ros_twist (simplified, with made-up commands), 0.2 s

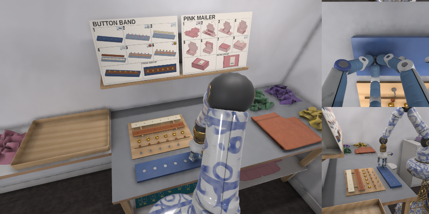R 393 -157 37, -1 0 -100, 51 86 -1, 8, tips 0 -13 146, 11 5 146, -10 6 146. Base. Head -15 41. Camera 21 130 768, 73 -19 -66, -26 -97 0

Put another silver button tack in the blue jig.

twist: {linear: {x: 0.000, y: 0.000, z: 0.000}, angular: {x: 0.00, y: 0.00, z: 0.00}}
gripper: {position: 0.011}
thumb: {thumb_x: 0.000, thumb_y: 0.000, thumb_z: 0.000}
index: {index_x: 0.000, index_y: 0.000, index_z: 0.000}
middle: {middle_x: -0.006, middle_y: 0.002, middle_z: 0.000}
cmd_vel: {linear: {x: 0.000, y: 0.000}, angular: {z: 0.00}}
head: {pan: 0.00, tilt: 0.00}
